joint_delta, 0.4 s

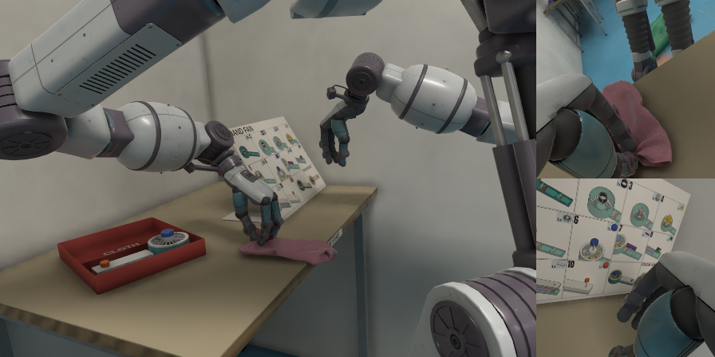R joints 49 30 -47 122 20 -91 46, 613 -36 160, 1 0 -100, 99 17 1, 32, tips 22 32 153, 30 84 155, 6 84 154. L joints 58 59 -68 109 99 -75 -91, 449 233 28, 1 -1 -100, 64 77 0, 0, tips 22 -49 152, 29 -68 154, 6 -69 153. Torso joints 525. Base. Camera -432 378 358, 96 -20 -21, -22 -97 -8

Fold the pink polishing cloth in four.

Rt500500500i500500500m500500500 L500499501493501498493501t501486495i500510496m499504499 B500500500
